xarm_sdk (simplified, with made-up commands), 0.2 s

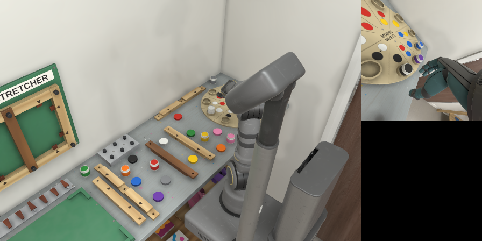R 271 -333 77, -10 1 -100, -18 -98 0, 50, tips 13 9 104, 18 70 105, 3 71 106. Base. Camera -278 677 1019, 52 -55 -65, -74 -68 -1
arm.set_servo_cartesian([271.3, -332.6, 77.4, 179.8, 5.6, -10.3])
arm.set_gripper_position(522)
arm.move_thumb(12.5, 8.5, 104.5)
arm.move_index(17.9, 70.5, 105.4)
arm.move_middle(3.1, 70.8, 105.7)
base.move(0.0, 0.0, 0.0)

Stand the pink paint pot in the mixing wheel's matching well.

arm.set_servo_cartesian([274.0, -268.7, 74.7, 180.1, 8.5, -10.2])
arm.set_gripper_position(524)
arm.move_index(17.9, 70.2, 105.4)
arm.move_middle(3.1, 70.5, 105.7)
